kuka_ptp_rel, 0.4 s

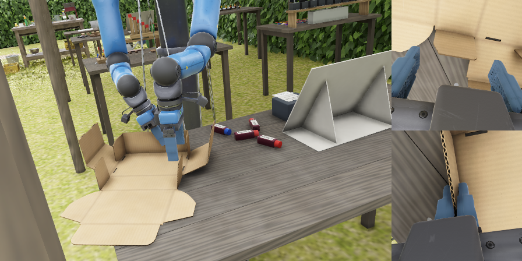R joints -25 0 94 22 -82 -67, 406 26 48, 2 42 -91, 100 0 2, 7. L joints -11 31 66 0 -96 -79, 606 115 113, 0 0 -100, -100 0 0, 94. Torso joints 768. Base. Camera 1475 331 536, -91 -16 -39, -13 99 -11

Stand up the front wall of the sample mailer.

R: PTP_REL {A1 0.03, A2 0.17, A3 -0.39, A4 0.03, A5 0.16, A6 -0.10}
R: GRIP(0.1)
L: PTP_REL {A1 -0.26, A2 0.86, A3 -7.67, A4 0.01, A5 6.78, A6 -0.28}
